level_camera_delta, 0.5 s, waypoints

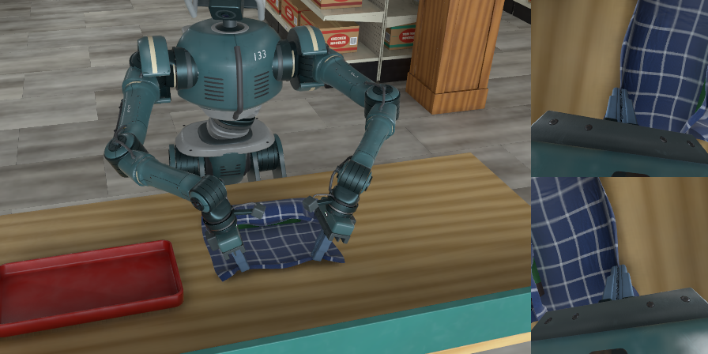R -38 923 1149, 34 94 8, 22 0 -98, 2. L 130 923 1189, -34 94 -8, -22 0 98, 2. Base. Camera 944, 1 52 86, 100 -1 0

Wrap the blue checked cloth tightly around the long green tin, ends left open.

R485435566499499500498 L485432563500499499498 B499500500
